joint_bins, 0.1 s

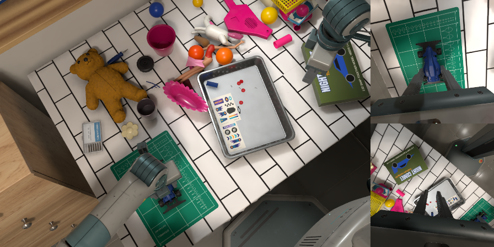R joints 101 61 -70 133 115 -107 57, 403 -299 250, 0 0 -100, -34 94 0, 27. L joints 93 43 -102 124 -93 81 69, 486 183 30, -2 0 -100, -21 -98 0, 56. Torso joints 563. Camera 277 180 1099, 28 -17 -94, -68 -73 -7

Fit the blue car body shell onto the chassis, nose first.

128 128 128 128 128 128 128 54 128 128 128 128 128 128 128 137 128
